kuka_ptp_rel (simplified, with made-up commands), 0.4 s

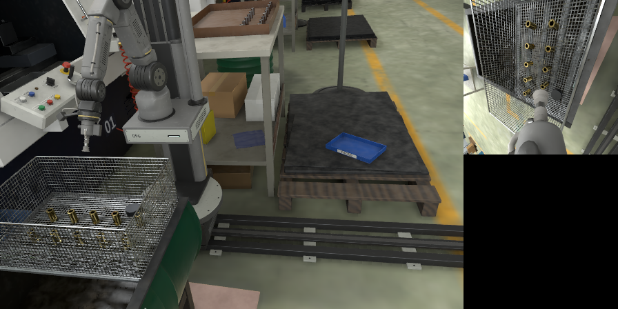R joints 16 9 8 132 -14 8 -104, 495 -67 695, 52 -9 -85, -82 -35 -46, 40. Torso joints 322. Base. Camera 1398 634 1246, -83 -20 -51, -18 98 -9

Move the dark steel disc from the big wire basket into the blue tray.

PTP_REL {A1 -8.89, A2 5.86, A3 0.63, A4 -11.90, A5 3.47, A6 20.28, A7 12.83}
